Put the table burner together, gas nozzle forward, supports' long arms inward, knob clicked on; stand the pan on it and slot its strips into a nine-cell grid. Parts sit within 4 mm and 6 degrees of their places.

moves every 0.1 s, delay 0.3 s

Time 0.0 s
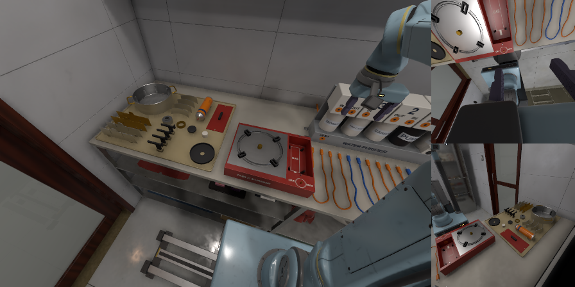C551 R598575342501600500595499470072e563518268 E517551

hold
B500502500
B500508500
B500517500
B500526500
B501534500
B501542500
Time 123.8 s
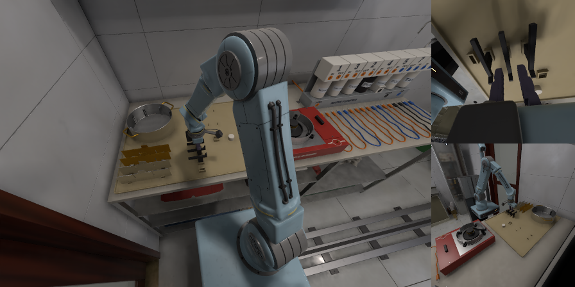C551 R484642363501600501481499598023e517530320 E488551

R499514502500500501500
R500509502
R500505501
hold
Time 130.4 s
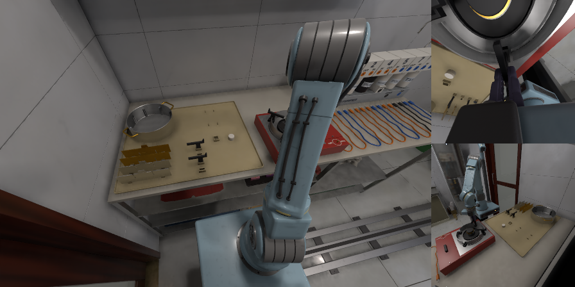C551 R583629376501600501583500444007e546528321 E488551

R500508500
hold
R500501500
hold
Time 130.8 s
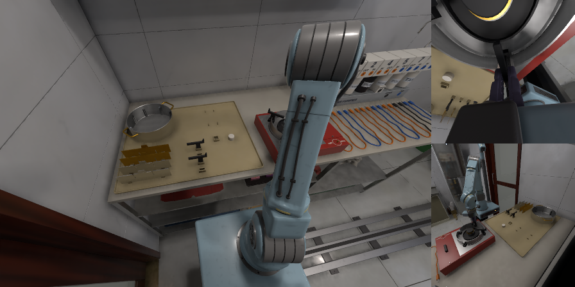C551 R583632376501600501583500445007e547529323 E488551

hold
R500501500500500500510
hold
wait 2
R499499501
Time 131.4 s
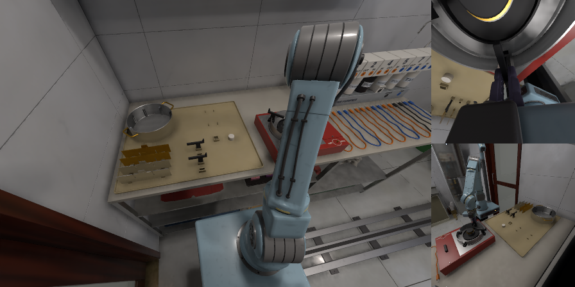C551 R583633376501600501583500445009e547530324 E488551

R498497502
R497491502
R498484501
R496480499500501500505
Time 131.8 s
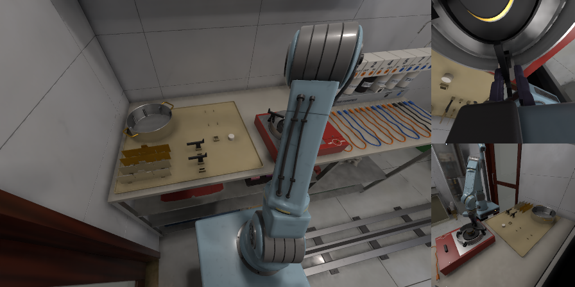C551 R583633376501600501583500445018e547530324 E488551

R490480498500503500500
R477484495500505500500
R463489492500508500500
R453494490500510500500
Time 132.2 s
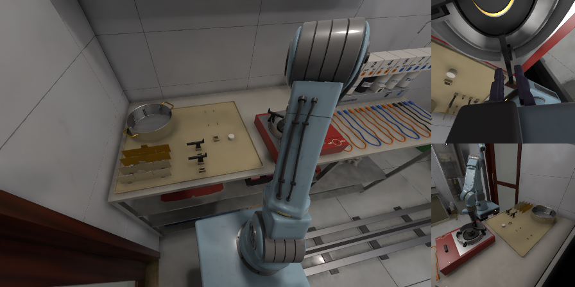C551 R581626376501600501582500443021e545528320 E488551

R450498490500510501500
R450500489500510501500
R451500489499510500500
R449500489499510500500
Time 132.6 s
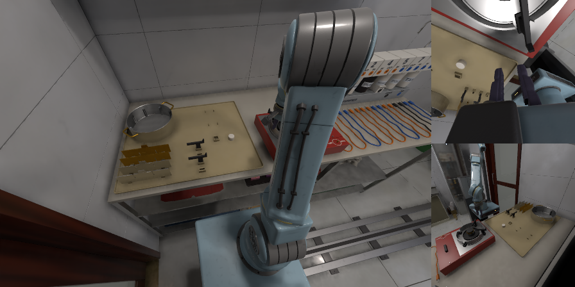C551 R564622373501600501575500434023e539523312 E488551

R449500490500510500500
R451500490500510500500
R451500490500511501500
R450500490500511501500
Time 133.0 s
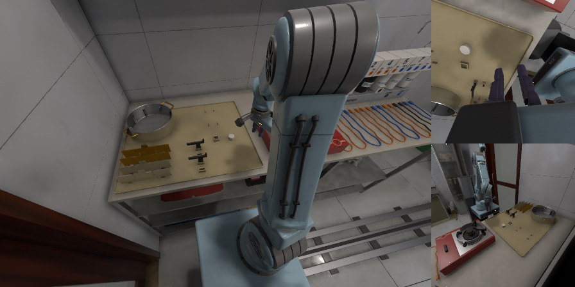C551 R542622369501600501564500423023e532521305 E488551

R449500489499510500500
R450500489499510500500
R450500490500510501500
R451502490500510501500e479503496
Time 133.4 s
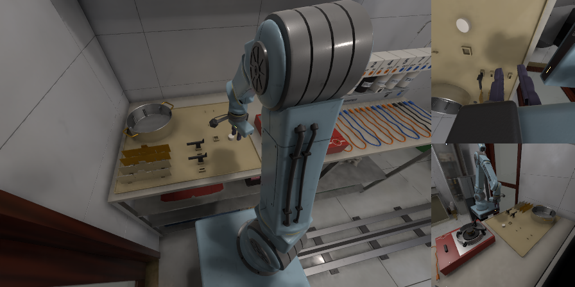C551 R520622364501600501551501414023e526520300 E488551

R450506490500510500500
R456516491500510500500
R465530493500510500500
R477537496500510500500
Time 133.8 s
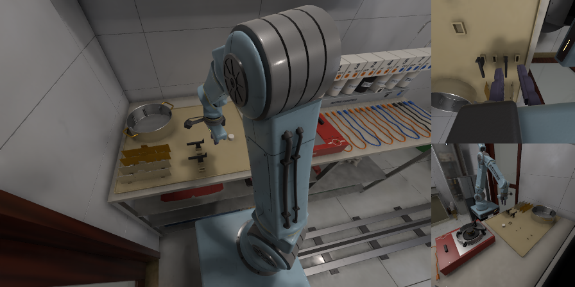C551 R498623360501600501537500407023e519521298 E488551

R489536497500508501500
R497527499500505501500
R500516500
R500507500
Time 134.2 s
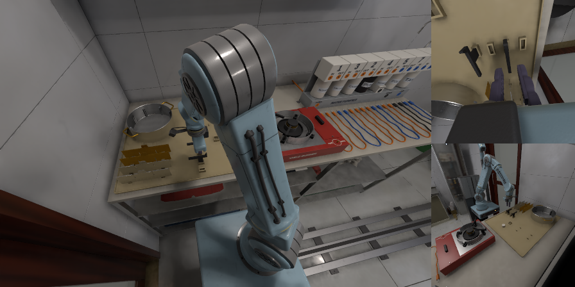C551 R485636357501600501523500403023e506526301 E488551

hold
hold
hold
hold
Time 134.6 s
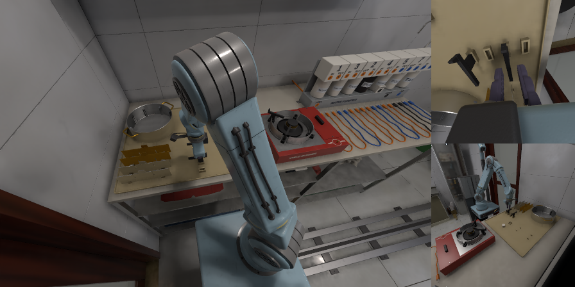C551 R484642357501600501520501402023e502529305 E488551

hold
R500508499
R500515499
R501517499
R501514498
R500510498
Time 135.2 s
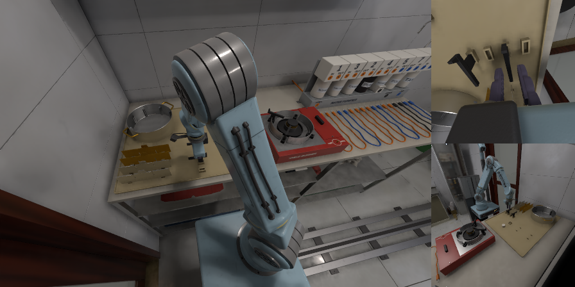C551 R484643357500600501520501402023e501530306 E488551

R500506499
hold
hold
R500500500500501500477
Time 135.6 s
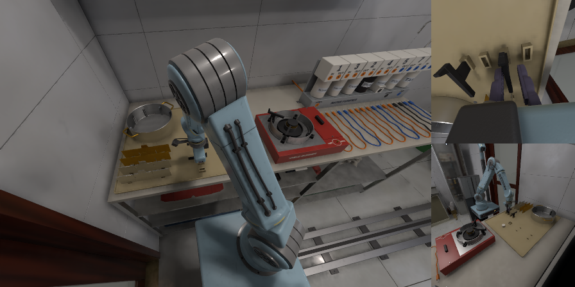C551 R485649356501600501520501402023e499532309 E488551

hold
hold
hold
hold
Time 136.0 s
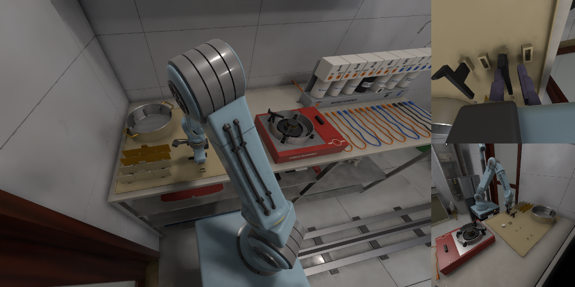C551 R485650356501600501519500402021e499532310 E488551

hold
hold
hold
R500489500
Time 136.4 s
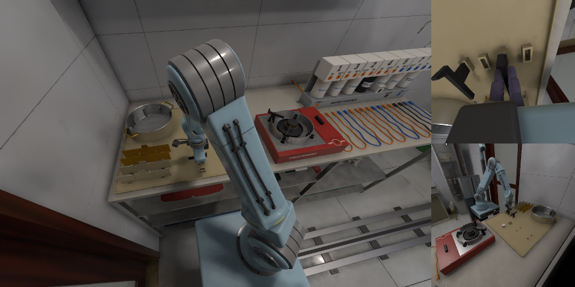C551 R485650356501600501519500402007e498533310 E488551

R500477500
R501471500500501500500
R502469500500503500500
R507463501500505500500
R513455503500506500500
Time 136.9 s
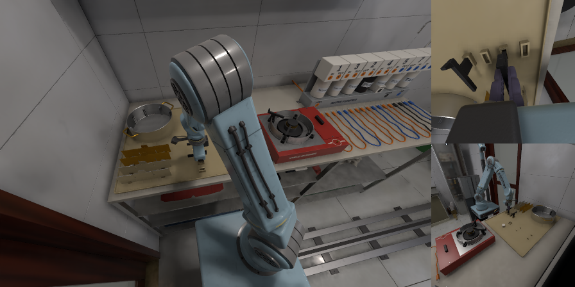C551 R485643356500600501519501402007e500530307 E488551

R522455505500507500500
R529459506500507500500
R538467508499508499500
R543474509499508499500
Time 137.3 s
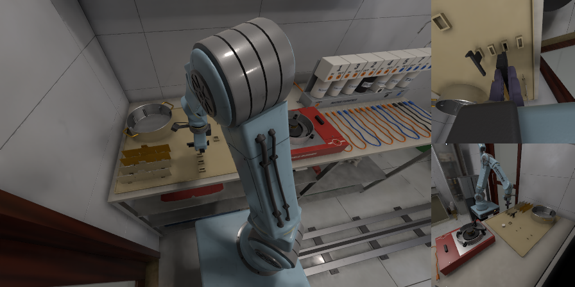C551 R489626357500600501511501401007e509524298 E488551

R546482510500507500500
R549488511500507500500
R550494511500507500500
R550498511500507500500
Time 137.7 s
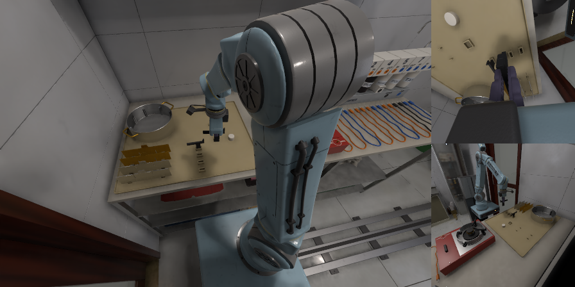C551 R506613361501600500500500400007e522519293 E488551

R551499511500507500500
R551500511500508500500
R551500511501508499500
R551499511501507499500
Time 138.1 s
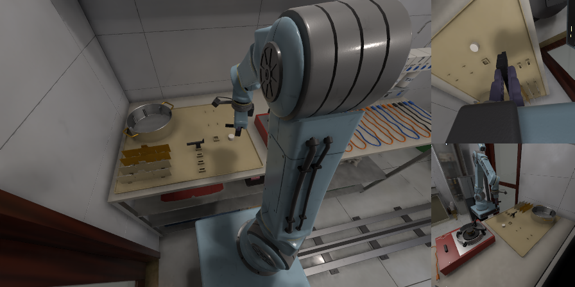C551 R528610365500600500489500401007e528518293 E488551

R550499512500507500500
R551500511500507500500
R551500511500507500500
R551499511500507500500
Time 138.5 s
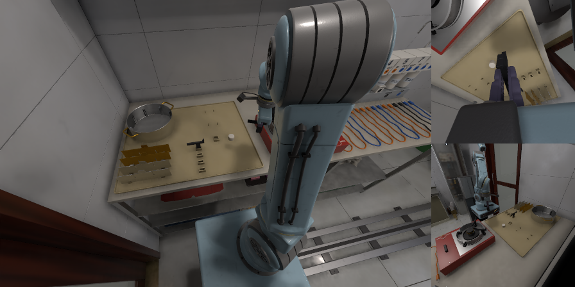C551 R551610369501600500478500402007e531519299 E488551

R551500511500507500500
R550500511501508499500
R551501511501508499500
R551503511500507500500
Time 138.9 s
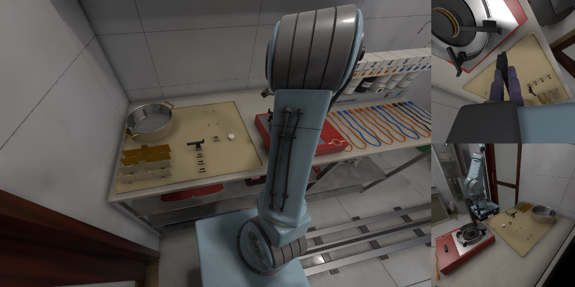C551 R573610374500600500468500405007e534523309 E488551

R551506511500507500500
R549510511500507500500
R547516511500507499500
R543522510501507499500
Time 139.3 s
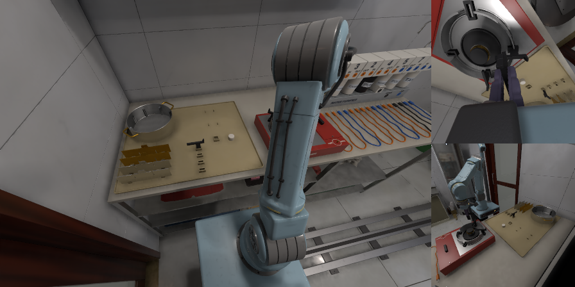C551 R596611378500600500457500410007e541528322 E488551

R530526507501506500500
R517527503500505500500
R506520501
R501510500
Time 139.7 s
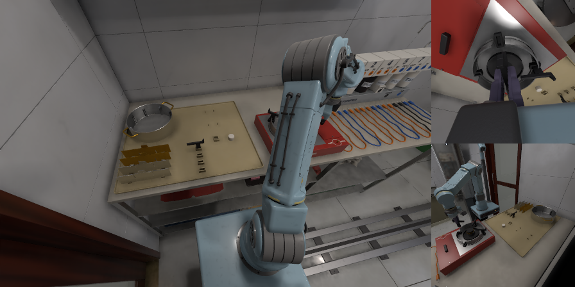C551 R615619382501600500448500415007e552538335 E488551

R499503500
hold
hold
hold
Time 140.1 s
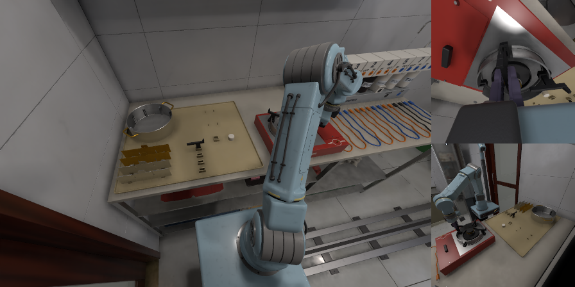C551 R618627383501600500445500416007e556543340 E488551

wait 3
R501503499
R501506498500501499500
R501506498
R500505500
R500507500
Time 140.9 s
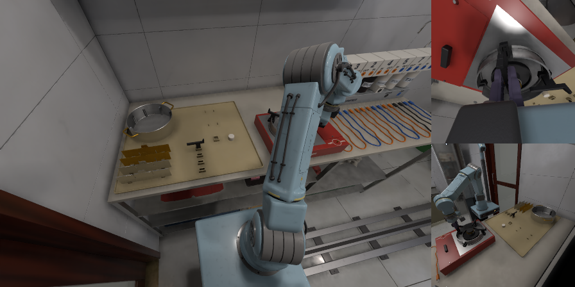C551 R618627383501600500445500416007e556543340 E488551

R500509500
R500509500
R500508500
R500505500
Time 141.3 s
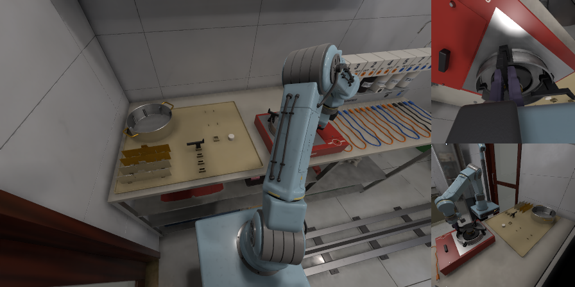C551 R618630382502600500444501417007e556544341 E488551

hold
hold
hold
R500500500500500500510
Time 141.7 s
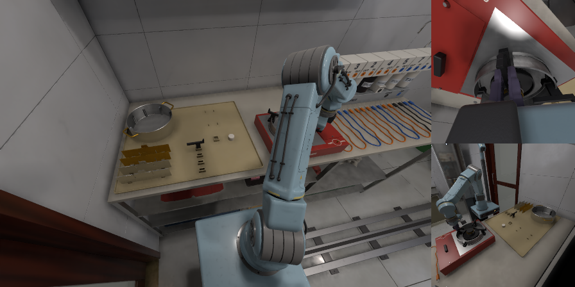C551 R618633382502600500444501417007e556545342 E488551

hold
hold
hold
R500499501
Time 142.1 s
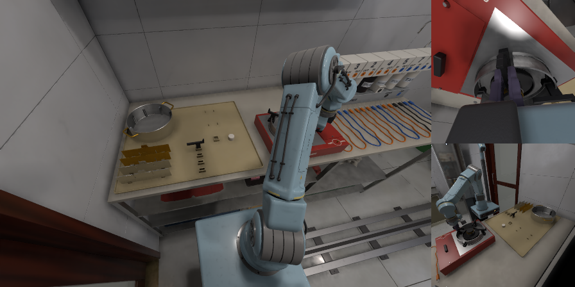C551 R618633382502600500444501417009e556545342 E488551

R501497503
R502492503
R502484501
R494482500500499500505
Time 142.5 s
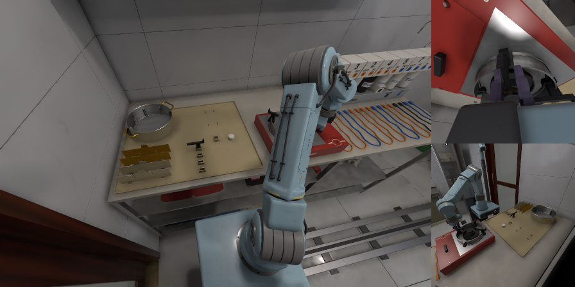C551 R618633383502600500444501417018e556545342 E488551

R483487499500497500500
R470492498500496500500
R457494497500494500500
R447496498500492500500
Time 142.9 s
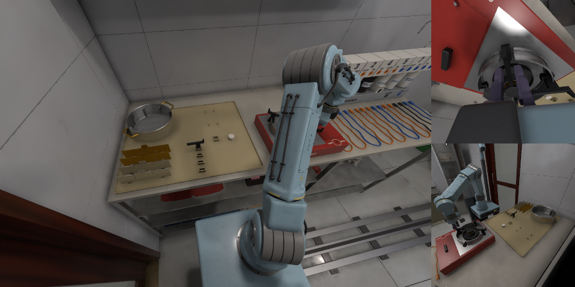C551 R618628383502600500445501417018e555543341 E488551

R445498497500491501500
R445499497500491501500e470487482
R445499497500492500500
R444500497499492500500
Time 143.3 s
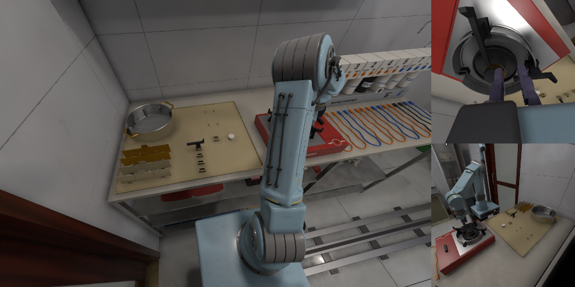C551 R600625383502600500453501412023e545536334 E488551

R445500496499491500500
R446500497500491500500
R445500497500492501500
R446500497500492501500
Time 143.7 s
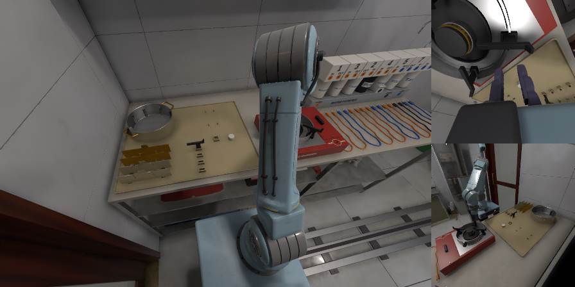C551 R576625382501600500464501407023e532531326 E488551

R446500497500491500500
R446500497500491500500
R445500497499492500500
R445500498499492500500
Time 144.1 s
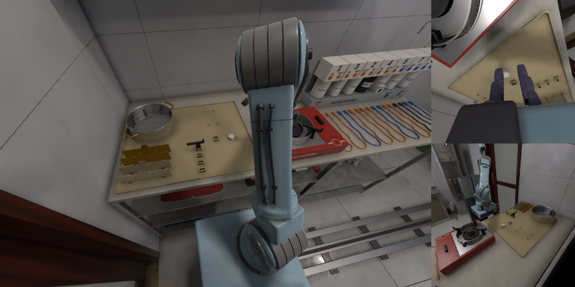C551 R552625381501600500477501403023e523528318 E488551

R445500498500491500500
R446501497500491500500
R446503497500492501500
R445505497500492501500
